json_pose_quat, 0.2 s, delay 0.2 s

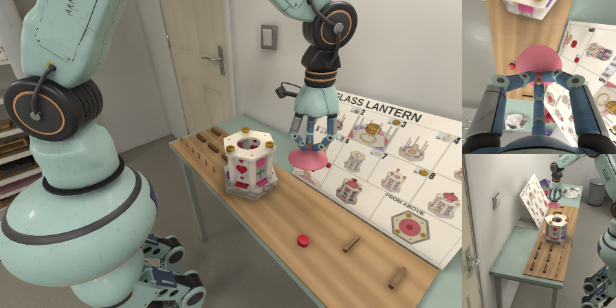R 424 -273 212, 0 -1 -100, 94 -33 1, 13, tips 0 -15 145, 13 8 144, -12 6 144. Base. Camera 28 -536 513, 44 69 -58, 81 -58 -7
{"arm": {"position": [0.424, -0.273, 0.212], "rotation": [0.005, 0.815, 0.579, -0.001], "gripper": 0.013, "thumb": [0.000, -0.015, 0.145], "index": [0.013, 0.008, 0.144], "middle": [-0.012, 0.006, 0.144]}, "base": [0.000, 0.000, 0.000]}

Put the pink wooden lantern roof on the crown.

{"arm": {"position": [0.393, -0.170, 0.245], "rotation": [0.001, 0.815, 0.579, -0.002], "gripper": 0.000, "thumb": [0.000, 0.002, 0.135], "index": [-0.009, -0.006, 0.128], "middle": [0.010, -0.006, 0.129]}}
